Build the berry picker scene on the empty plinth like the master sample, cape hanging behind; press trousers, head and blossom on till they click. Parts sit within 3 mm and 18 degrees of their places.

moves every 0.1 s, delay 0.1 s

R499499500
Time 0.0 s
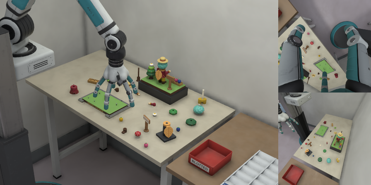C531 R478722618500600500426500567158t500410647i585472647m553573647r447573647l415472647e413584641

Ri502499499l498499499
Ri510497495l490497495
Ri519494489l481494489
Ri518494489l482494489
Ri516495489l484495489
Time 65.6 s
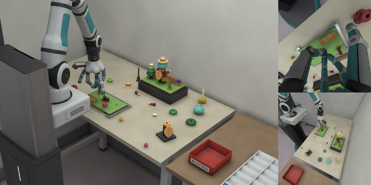C531 R443766717501600500567499575014t500485646i589471645m508512646r491512646l411471645e425619659

R478526512500503501500
R489523506m496496497
R497517501
R500509500
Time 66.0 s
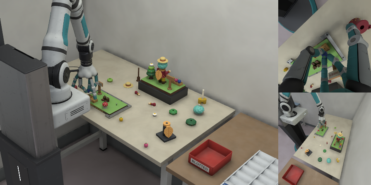C531 R434776721501600499569500572014t500485646i589471645m508512646r491512646l411471645e423625671

R500502499501500500500
hold
hold
Rm498495498r506492495
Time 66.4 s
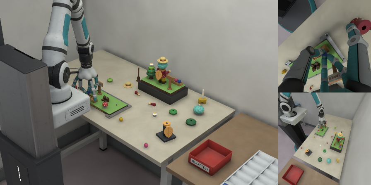C531 R434778722501600500569499572014t500485646i589471645m508512646r490512646l411471645e423626672

hold
R501499498
hold
hold
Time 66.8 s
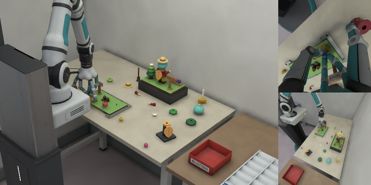C531 R434778721501600500569499572014t500485646i589471645m509512646r491512646l411471645e423626672

hold
Rm496496497
R501500498
R501501498
R500502498
R500502499
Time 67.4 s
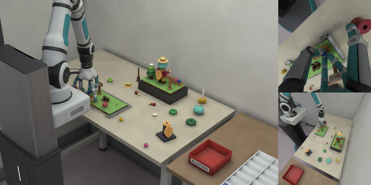C531 R435778721501600500569499572014t500485646i589471645m509512646r491512646l411471645e424626672

R500502499
R500502499
R500502498
R500502498
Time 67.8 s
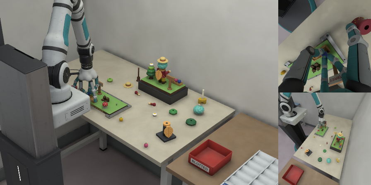C531 R435779721501600500569499572014t500485646i589471645m509512646r491512646l411471645e424627674

R500502499
R500502499
R500502499
R500501499
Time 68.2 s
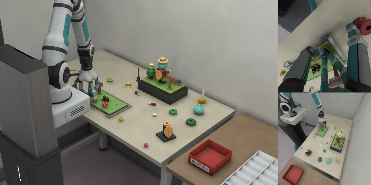C531 R435781721501600500569499572014t500485646i589471645m509512646r491512646l411471645e424628675

hold
hold
R500500499t500505498m498498499r502495498
Rt500501500m500499500r500499500
Rt500499500m500501500r500501500
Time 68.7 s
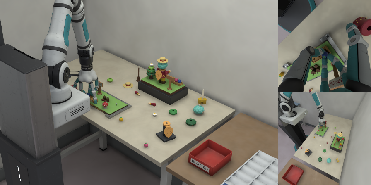C531 R435781721501600500569499572015t500485647i589471645m509512646r491512647l411471645e424628675

Rm501501500
Rt500499499r500501499
R500498498m501501499r499501499
R500490498t500495500i502499499m503504500r497504500l498499499
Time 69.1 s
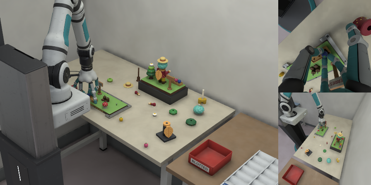C531 R435781721501600500569499572018t500483646i589471645m510514646r490513646l411471645e424628675

R501480498t500492500i512496493m505507500r495507500l489496494
R505470493t500489500i513496492m507509500r493509500l484495491
R511465485t500490500i513496492m506509500r494509500l485495490
R520473472i512496491l488496491
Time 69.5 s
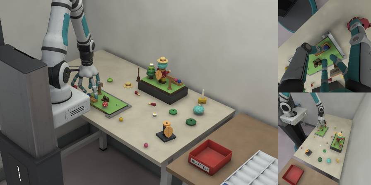C531 R436771719501600500569499572036t500474646i600468639m515521646r485521646l398467638e423623668

R528486461499500501500i510496492m502503501l492497493
R533494457i507497494l494498495
R534498456
R533501455
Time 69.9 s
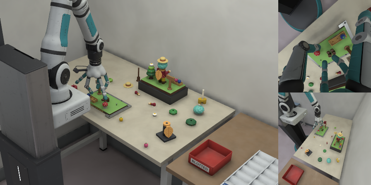C531 R449766703499600500569500572046t500469646i612463630m518525647r482525646l388464630e426617655

R533502455500499499500i501500499
R535502457
R537503458
R538504458
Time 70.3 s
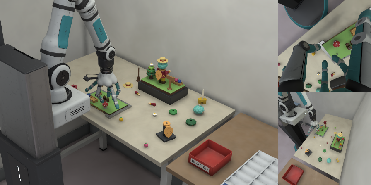C531 R464766684500600501569500573046t500469646i612464630m518525647r482525646l387463629e431615646

R536505457
R533505455
R531505454499499500500
R530506453
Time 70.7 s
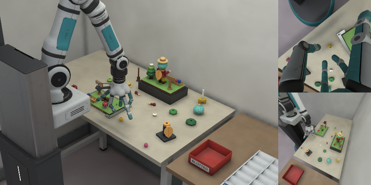C531 R480769665499600501568500573046t500469646i611464631m518525647r482525646l387463629e439616640

R530507453
R531508454
R533509456
R533510456
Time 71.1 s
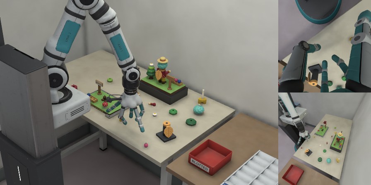C531 R493772645499600501568500573046t500469646i611464631m518525647r482525646l387463629e448618633

R533510457499499499500
R530511460
R525513466
R516517479
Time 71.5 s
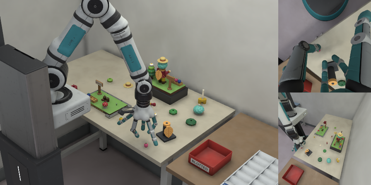C531 R507777627499600501567500574046t500469646i611464631m518525647r482525646l387463629e459623626

R507518491
R502512498
hold
hold
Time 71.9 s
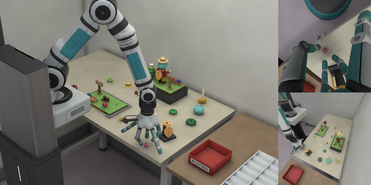C531 R511783623499600500567500574046t500469646i611464631m518525647r482525646l387463629e467628623

hold
hold
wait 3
R498506500t500503500m498497500r501498500
R498512500t500506500m496494500r503495500
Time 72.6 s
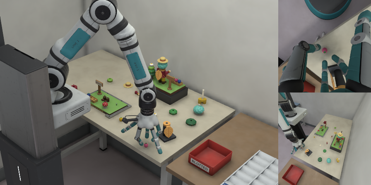C531 R511783624500600500567500574046t500469646i611464631m518525647r482525646l387463629e467628623

R499513500t500509500m494491499r505492500
R500509500t500511500m493490499r506491500
R499505500t500511500m493490500r507491500
Rt500506500m499498500r504495500
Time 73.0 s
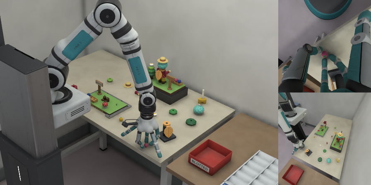C531 R510788624500600500567500574025t500480647i611464631m511516646r487517647l387463629e471632623

Rt500504498i501500499m498497498r503497498l501500501
Rt500507496i498501502m496494496r504494496l503501503
Rt500508496i495502504m495493497l507502506
Rt500506498i493502506m496495498r503496498l507503506
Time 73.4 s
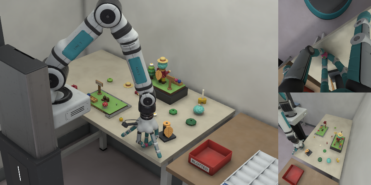C531 R510788624500600500567500574015t500485645i610465632m509512646r490513645l389464631e471632623

Ri494502505r503496498l507502505
Ri494502505l506502505
Rl506502504
Rl506502504
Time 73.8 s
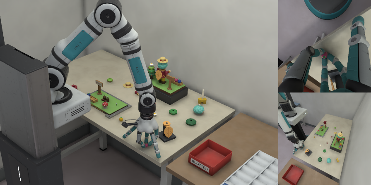C531 R510788624500600500567500574015t500485646i602467638m509512646r490513646l397467638e471632623

hold
Rm497495497l505502503
R499498500
R499490500l505501503
R498481502
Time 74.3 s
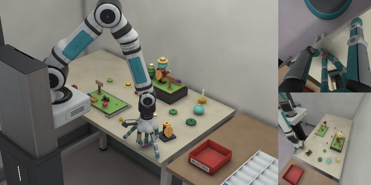C531 R510788624500600500567500574015t500485646i601467640m509512646r490513646l405469642e471632623

R490477512
R481477524
R474481533
R470485539t500506497m496494497
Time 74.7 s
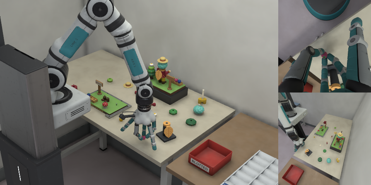C531 R506779629500600500567500574015t500485646i601467640m509512646r490513646l408469644e462625626

R468488541t500507496m496494496r504495498
R469489541501501500500t500508495m495493495r504494497
R469489541
R470489542
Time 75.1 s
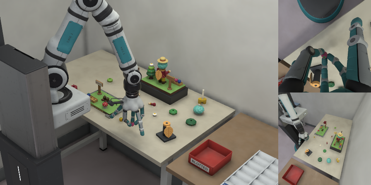C531 R492773647500600499568500574014t500486646i601467640m508512646r490513646l408470644e450619634

R471491543i499500501
R472492544
R471492543
R468492542
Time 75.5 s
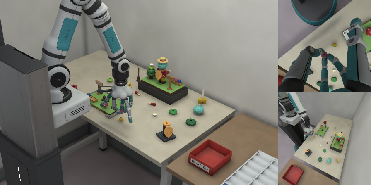C531 R479769666501600499568500573014t500486646i599468640m508512646r490513646l408470644e440616641

R466493540501501501500
R465494539
R466495540
R468497541
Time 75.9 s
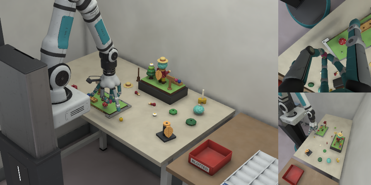C531 R464766684501600499569500573014t500486646i598468641m508512646r490513646l408470644e432615646

R468500542
R468503542501501500500
R469505542
R471507540
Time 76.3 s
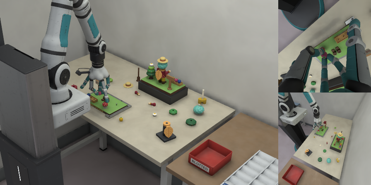C531 R449766703501600499569500572014t500486646i598468641m508512646r490513646l408470644e427617654

R477514532
R484520521
R493521510
R499517503
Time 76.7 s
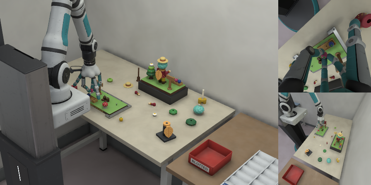C531 R439773717501600499569500572014t500486646i598468641m508512646r490513646l408470644e424622666

R500509499
R500502499
hold
hold
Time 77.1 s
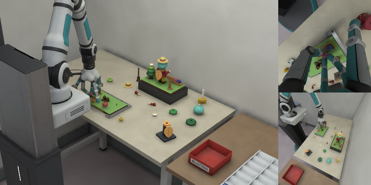C531 R438778718501600500569500572014t500486646i598468641m508512646r490513646l408470644e425625671

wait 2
R501499498
hold
Rt499507496m496493496r505495496
hold
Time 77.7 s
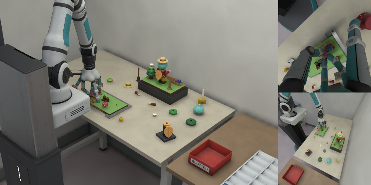C531 R438778718501600500569499572014t500486646i598468641m508512646r490513646l408470644e426625670

hold
R500499498499500500500
R500499498497500500500
R499501499496500500500
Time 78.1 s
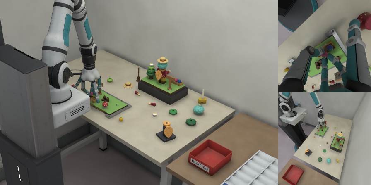C531 R438777717501600499569500572014t500485646i598468641m509511646r491513646l408470644e426625671

R499503500
R500504499
R500503498
R500502498
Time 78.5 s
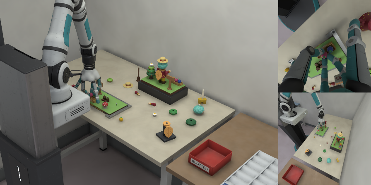C531 R438779718501600496569503572014t500485646i598468641m509511646r491513646l408470644e426627673

R500501499
R500501499
R500502499
R500502499
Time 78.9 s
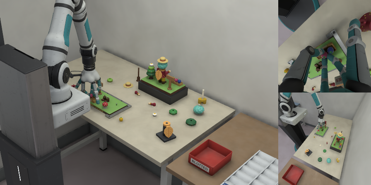C531 R438780717501600496569503572014t500485646i598468641m509511646r491513646l408470644e426627674

R500502499t499508496m495493495r503495497
R500502498
R500500498t499507496
Rt499508496
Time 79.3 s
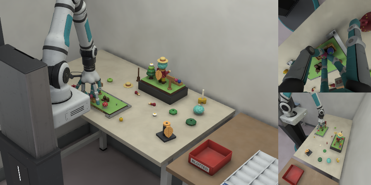C531 R438781717501600496569502572014t500485646i598468641m508511645r490513646l408470644e426628674

Rt499505498m497495498r503497499
Rt499505498
Rt499504498m498496498r502498499
R500500499t500501499i501500500m499498499r501499499
